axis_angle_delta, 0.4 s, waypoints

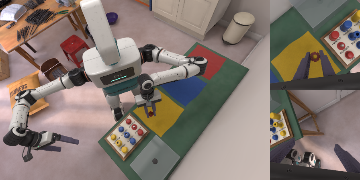R 410 -396 910, 20 35 -92, -6 -93 -37, 128. L 403 109 901, 34 -2 -94, -8 -100 -1, 29. Base. Camera 624 16 1702, -45 6 -89, 32 94 -10

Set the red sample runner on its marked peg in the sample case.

right position: 0.0 0.0 0.0; rotation: 0.98 0.03 0.21 0.1
left position: 1.4 -10.9 -1.0; rotation: -0.04 -0.04 -1.00 9.3; gripper: 2.3
base: 0.0 0.0 0.0
